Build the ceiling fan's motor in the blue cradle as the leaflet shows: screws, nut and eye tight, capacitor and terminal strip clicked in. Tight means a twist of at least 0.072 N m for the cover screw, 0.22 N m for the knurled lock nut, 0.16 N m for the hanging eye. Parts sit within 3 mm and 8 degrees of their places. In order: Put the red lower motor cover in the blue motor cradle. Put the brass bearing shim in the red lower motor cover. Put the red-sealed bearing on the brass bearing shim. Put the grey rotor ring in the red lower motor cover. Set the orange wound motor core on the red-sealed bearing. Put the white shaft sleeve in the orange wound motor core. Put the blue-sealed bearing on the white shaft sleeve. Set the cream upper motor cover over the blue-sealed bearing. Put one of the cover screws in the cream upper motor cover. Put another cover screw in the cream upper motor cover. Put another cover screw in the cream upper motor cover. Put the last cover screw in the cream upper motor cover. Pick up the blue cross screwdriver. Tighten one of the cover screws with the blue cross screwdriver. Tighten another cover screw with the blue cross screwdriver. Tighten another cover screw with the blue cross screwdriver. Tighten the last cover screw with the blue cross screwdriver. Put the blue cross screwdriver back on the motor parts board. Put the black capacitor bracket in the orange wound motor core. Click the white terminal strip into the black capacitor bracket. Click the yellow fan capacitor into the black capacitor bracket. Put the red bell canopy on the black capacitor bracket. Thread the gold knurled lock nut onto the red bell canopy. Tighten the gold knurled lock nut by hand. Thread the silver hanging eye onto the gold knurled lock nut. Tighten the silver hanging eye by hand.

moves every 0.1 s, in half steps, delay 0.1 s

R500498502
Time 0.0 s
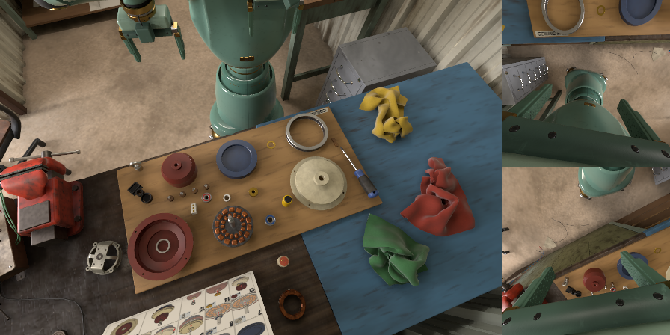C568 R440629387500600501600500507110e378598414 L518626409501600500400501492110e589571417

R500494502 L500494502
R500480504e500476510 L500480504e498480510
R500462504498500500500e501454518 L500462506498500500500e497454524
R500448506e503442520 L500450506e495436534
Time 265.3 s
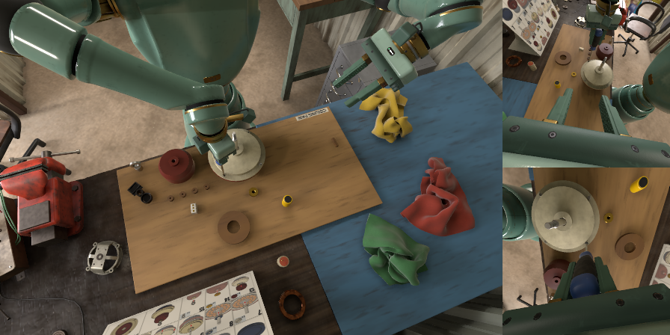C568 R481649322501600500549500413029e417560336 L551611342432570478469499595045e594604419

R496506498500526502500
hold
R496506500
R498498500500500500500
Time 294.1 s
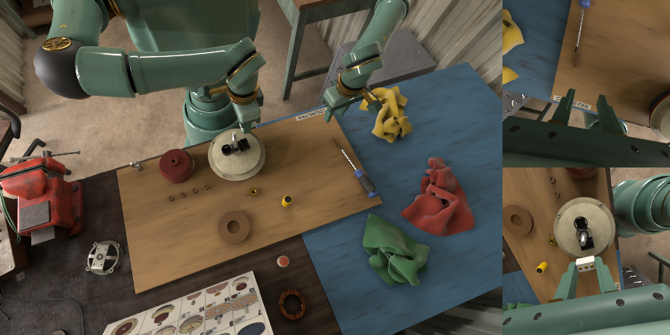C568 R497647343500600500468500595028e427580330 L564661362500600500408500460037e596605426

R498582500
R498562500
R498536502
R498516502
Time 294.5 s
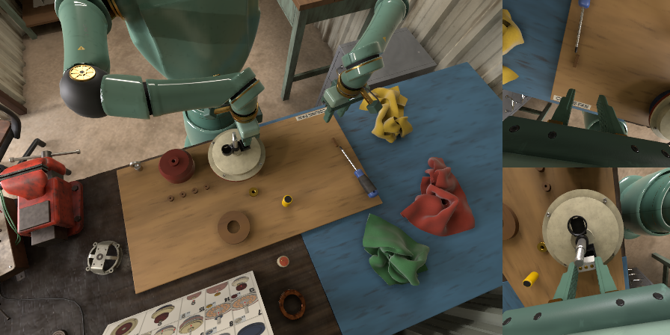C568 R497665343500600500468500595028e428592329 L564661361500600500408500460037e596605427

hold
hold
R500498500
R500498500500498500500
R498500500500494498500
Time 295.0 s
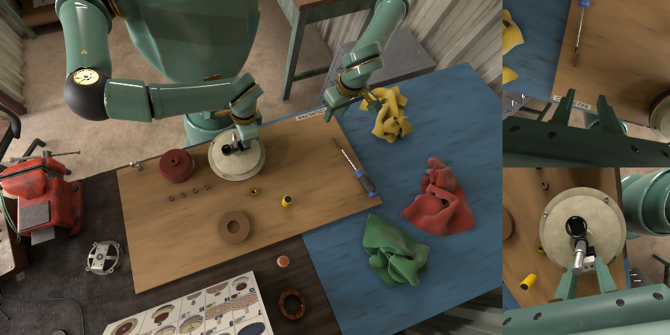C568 R497667343500600500468500595028e428593329 L564661361500600500408500460037e596605427

R498504502500494496500
R498508502
R500510500
R500512500
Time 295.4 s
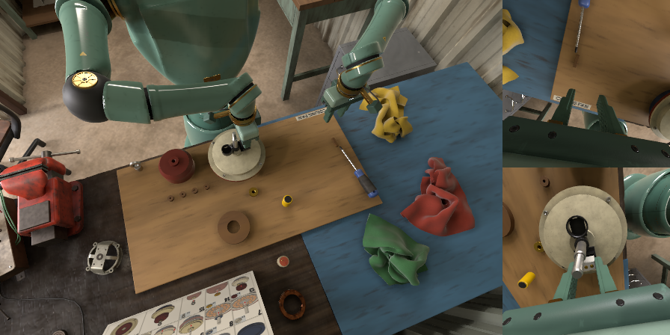C568 R497668343502600500465501594028e427594329 L564661361500600500408500460037e596605427

R500510500
R498510500
R498508500
hold
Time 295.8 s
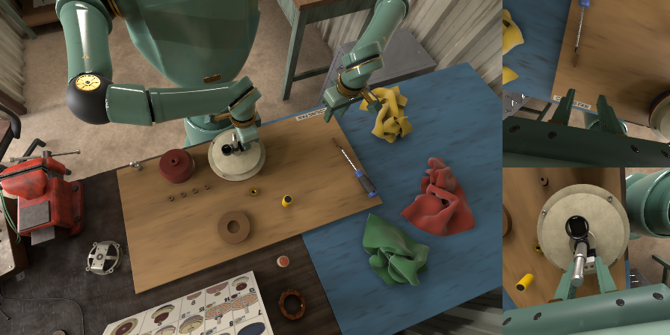C568 R497670343502600500465501594028e428596329 L564661361500600500408500460037e596605427

hold
hold
R500500500
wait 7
R500500500500500500514 L492504486
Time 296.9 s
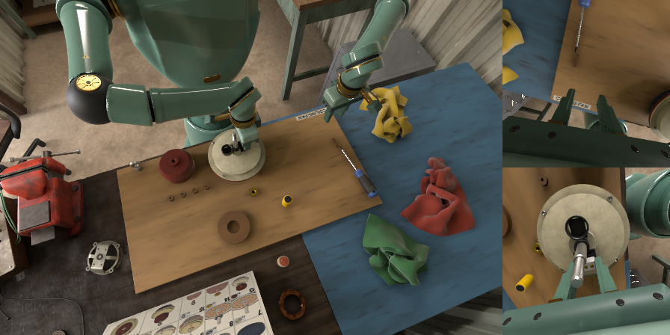C568 R497670343502600500465501594028e428596329 L564661361500600500408500460037e596605427

R500496500500500500509 L481508471
R498480500 L468514447
R498460502 L458520431500500500504
R500430502 L449522422
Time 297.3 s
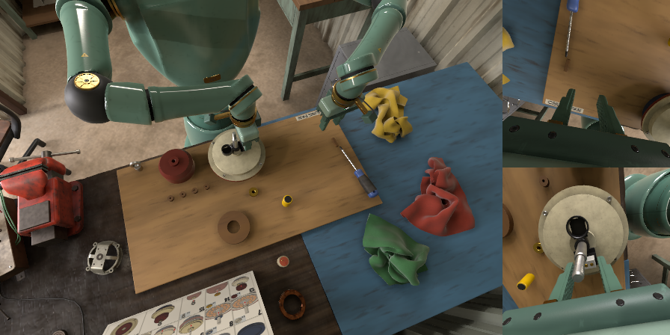C568 R497668343502600500465501594037e428595329 L560664353500600501408500460037e594607420

R500406500 L447524418
R498394500 L447524414
R490396498 L447526414
R466414489 L447524414
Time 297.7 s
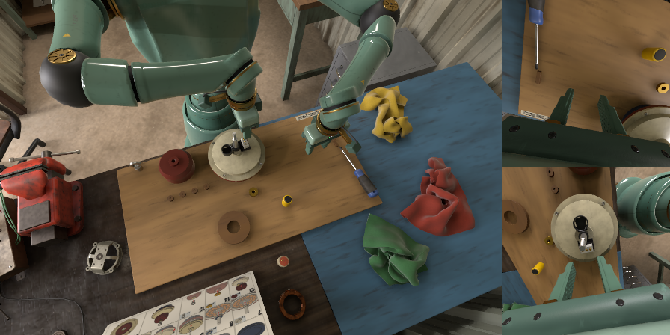C568 R497648343502600500465501594037e426583329 L549669336500600501408500460041e584611401

R437438480 L447524416
R415478471 L447524416498500500503
R405512467 L447524416
R401532467 L447526416498500500497
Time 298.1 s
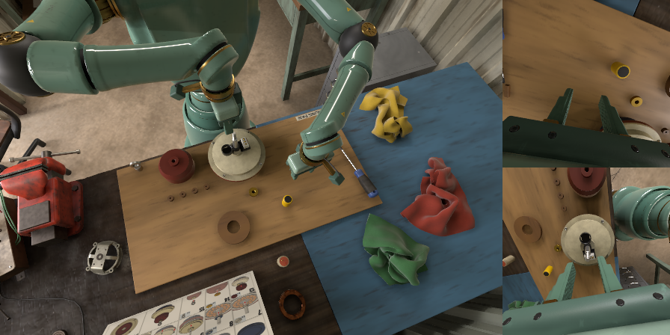C568 R480639337503600500465501594037e408576328 L536675316500600501408500460044e565615382

R399536467 L451526420
R401536467 L466530445
R401534467 L483532471
R403534467 L496522488
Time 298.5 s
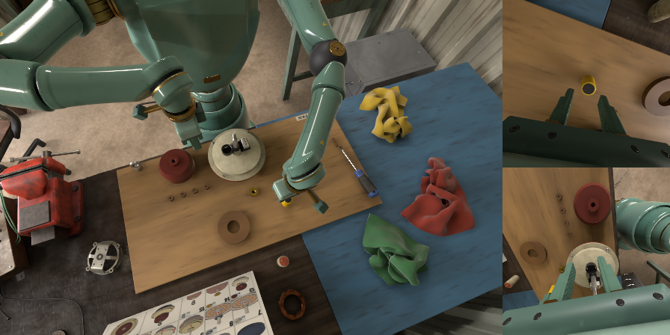C568 R462646331502600500465501594037e392581328 L529680304500600501408500460041e549616373

R403536467
R403536467
R403534467 L500500502
R403534467
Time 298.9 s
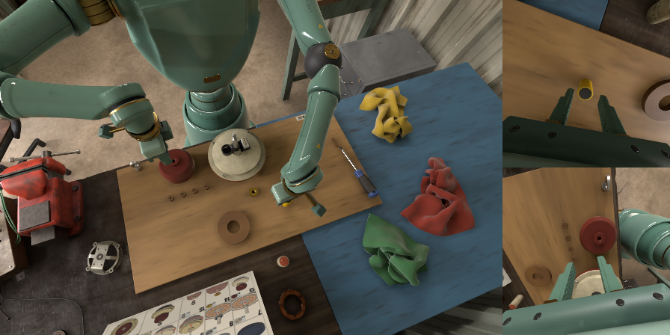C568 R441654324502600500465501594037e372588334 L529682303500600500408500460041e546617373

R405534467
R413530471
R425526475
R449518484
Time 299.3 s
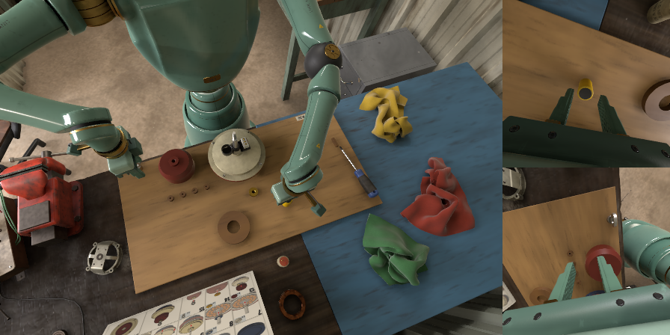C568 R421661318502600500465500594037e356594343 L529682303500600500408500460041e547617373

R470510491
R486504496
hold
hold
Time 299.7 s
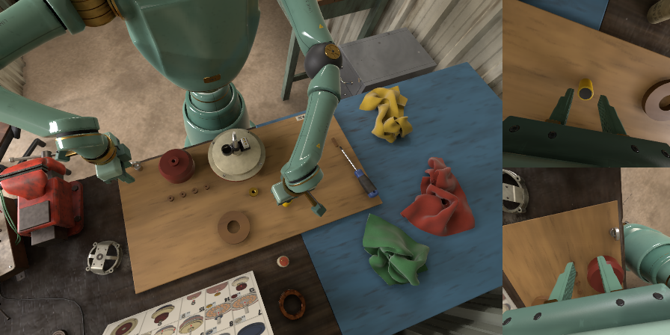C568 R415663316501600500465500594037e351596348 L529682303500600500408500460041e547617373

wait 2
L500510500
L502524500
L502530500
L504524500
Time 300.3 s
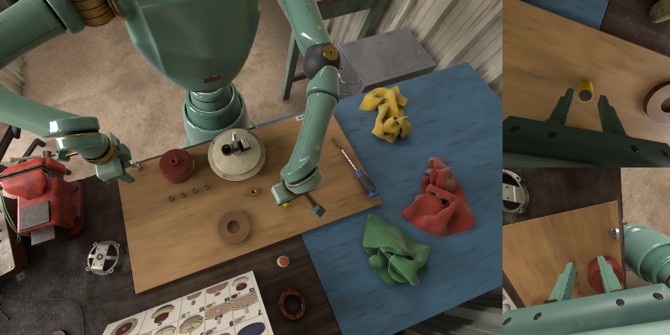C568 R415663316501600500465500594037e351596348 L529685303500600500408500460041e545619373

L500514502
L500504502
hold
hold
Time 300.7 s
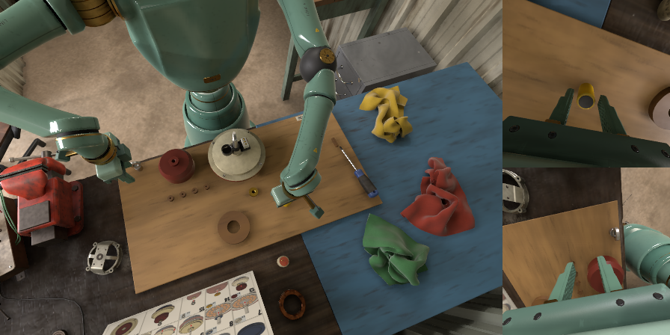C568 R415663316501600500465501594037e351596348 L529688303500600500408500460041e544620373

L500498500500500500460
hold
hold
hold
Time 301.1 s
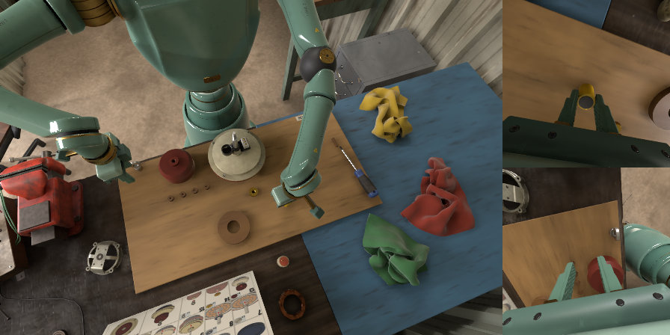C568 R415663316501600500465500594037e351596348 L529688303500600500408500460026e544620373

L498496502
L492476506500506500500
L484454513500516500500
L465436527500534500500
L447426542500552500500
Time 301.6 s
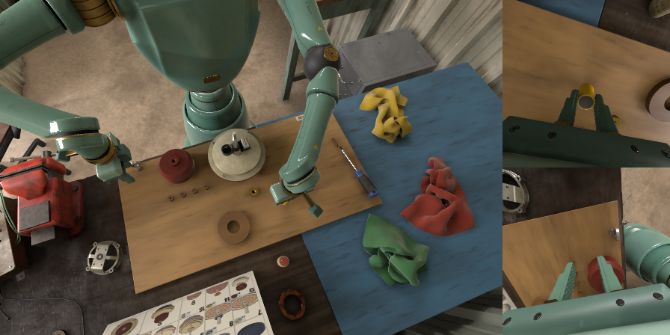C568 R415663316501600500465500594037e351596348 L528684304500600500406500465026e547619373

L440420548502560500500
L438422548504562500500
L436422548502562500500
L436422548502562502500
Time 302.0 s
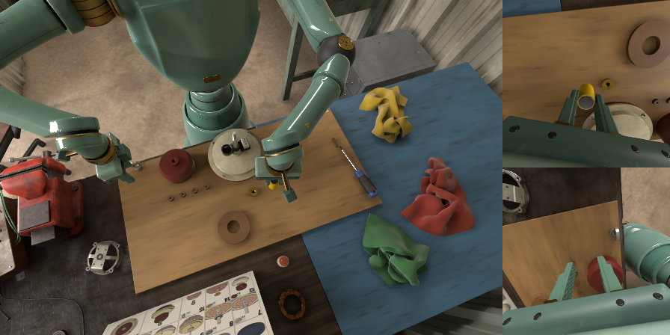C568 R415663316501600500465500594037e351596348 L516668313501600500400501505026e554613375

L438420548502564502500
L438420548502564500500
L436422548502562500500
L436422548502562500500
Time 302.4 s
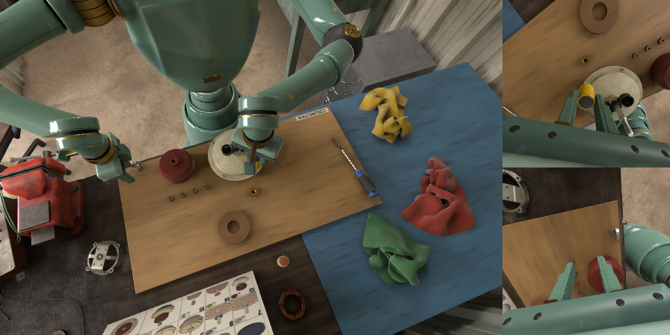C568 R416663316501600500465500594037e351596348 L503652323500600500413501549026e555605374

L434422548502566500500
L434430550502568500500
L442466546502560500500
L451508538500548500500
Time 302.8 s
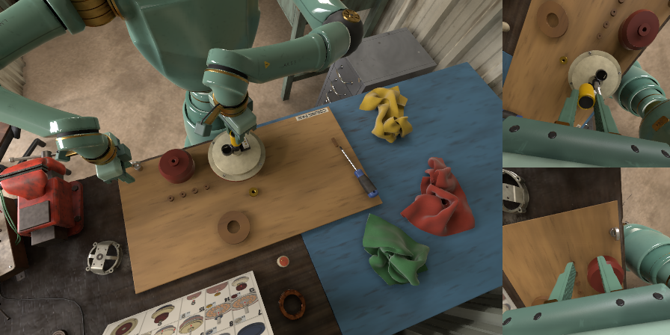C568 R415663316501600500465500594037e351596348 L490636334501600500444500583026e550596371

L469552523500528500500e484556495
L486578508e492576502
L498590502e496580508
L500584502
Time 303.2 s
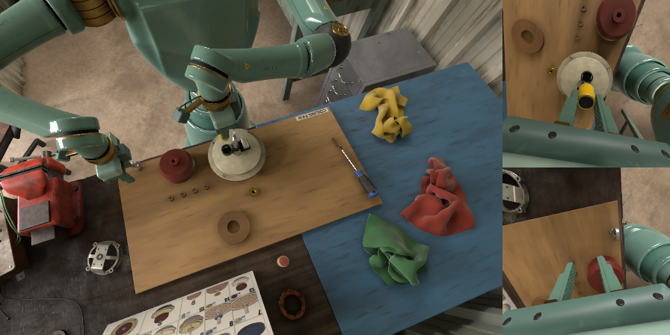C568 R415663316501600500465500594037e351596348 L483645339501600500464500593026e546605370

L500568504500500500500
L500546502
L500524500
L500508500
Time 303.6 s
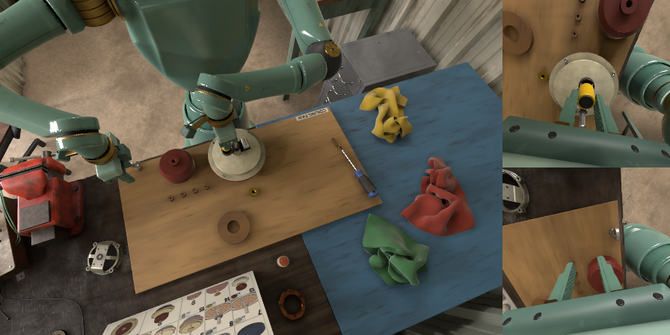C568 R415663316501600500465500594037e351596348 L483659339501600501465500593026e546616372

hold
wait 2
L500500502
L500502504
L500504504
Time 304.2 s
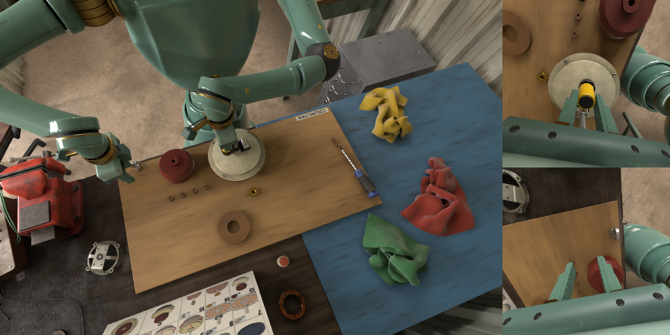C568 R415663316501600500465500594037e351596348 L483661339501600501465500593026e545617372

L500506502
L500508502
L500510502
L500508500
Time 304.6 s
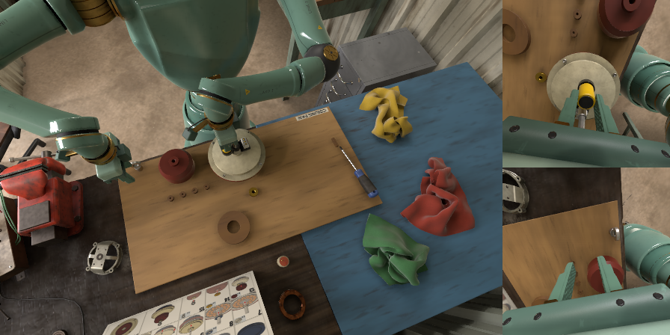C568 R415663316501600500465500594037e351596348 L483662339501600501465500594026e546618373

L500510500
L500510500
L500512502
L500512502
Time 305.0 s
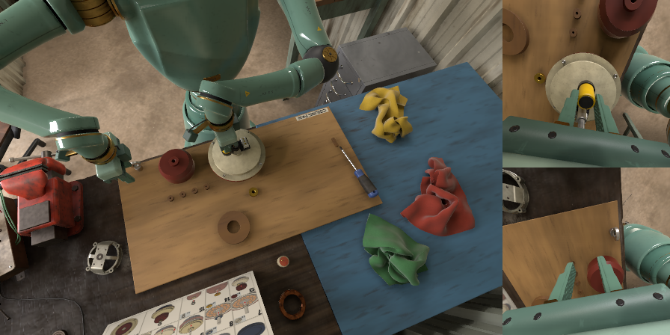C568 R415663316501600500465501594037e351596348 L483664339501600501464500593026e545620373

L500514500
hold
hold
hold
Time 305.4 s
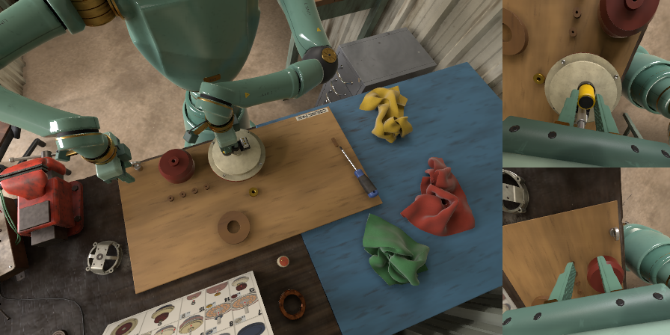C568 R415663316501600500465501594037e351596348 L483665339501600501464500593026e545620373

L500500500
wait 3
L500498502
hold
hold
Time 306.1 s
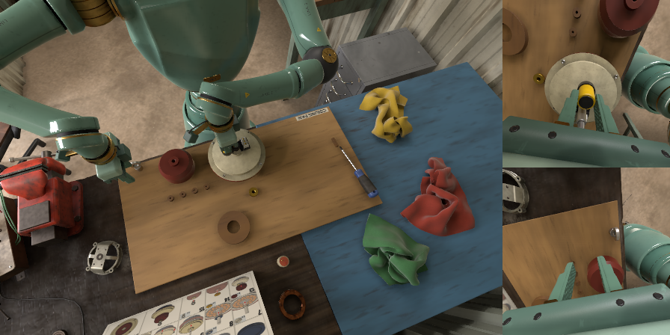C568 R415663316501600500465500594037e351596348 L483665339501600501464500593026e545620373

hold
L500500500500500500514
L500500500500500500510
hold
hold
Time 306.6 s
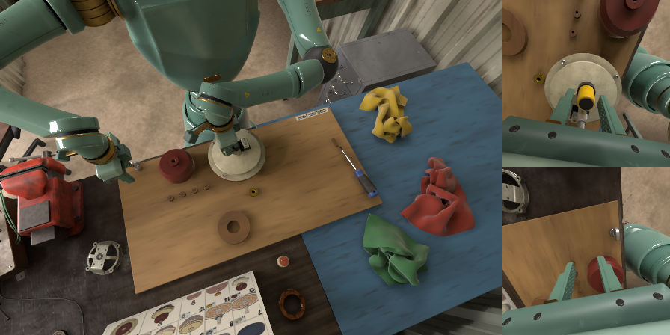C568 R415663316501600500465501594037e351596348 L483665339501600501464500593036e545620373

L500494500
L500480502
R502500502498500500504 L500460502
R512506512496500506500 L500430502
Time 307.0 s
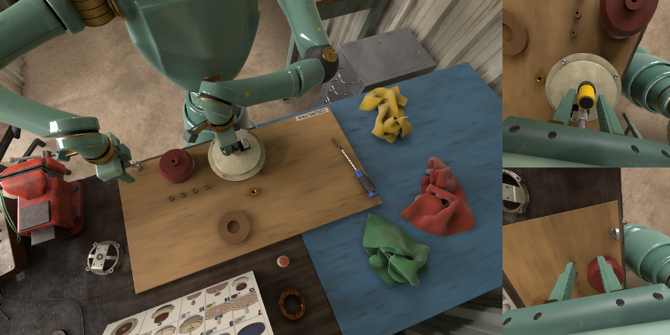C568 R415663316501600500465500594037e351596348 L483663339501600500465500593036e546619373

R525514521496500512500 L500406502
R541522533495500518500 L502394502e504416488
R551528540491500522500 L510396504e508420496
R560530546491500524500 L536412513e530432509
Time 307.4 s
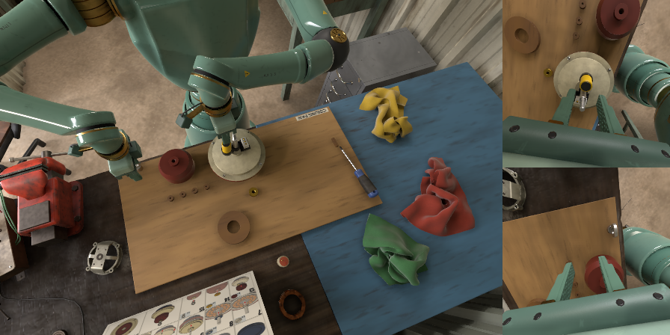C568 R421666320493600497465500594041e357596342 L483646339501600500464500593036e547604370

R560530548491500526504 L565440522e559454526
R560532548491500526500 L585482531e575490537
R551532542491500524500 L595514535e586518549
R533534527494500514500 L599532535e586534557
